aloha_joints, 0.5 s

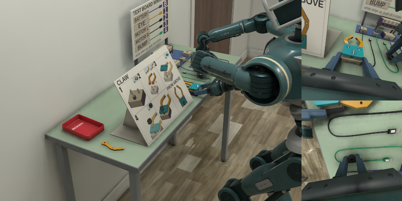R joints 91 25 -108 66 -82 73 -69, 575 -173 22, 0 1 -100, 95 32 1, 24. L joints 86 -10 -127 92 30 -97 -47, 493 -37 23, 89 21 -40, 22 -98 -1, 63. Torso joints 300. Base. Camera -498 1438 999, 57 -64 -50, -76 -65 -3
[1.507, -0.180, -2.216, 1.601, 0.519, -1.689, -0.815, 0.57, 1.580, 0.439, -1.888, 1.152, -1.430, 1.282, -1.204, 0.22, 0.300, 0.000, 0.000, 0.000]

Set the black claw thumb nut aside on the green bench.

[1.507, -0.179, -2.216, 1.599, 0.518, -1.686, -0.815, 0.70, 1.566, 0.429, -1.889, 1.132, -1.429, 1.280, -1.214, 0.36, 0.299, 0.000, 0.000, 0.000]
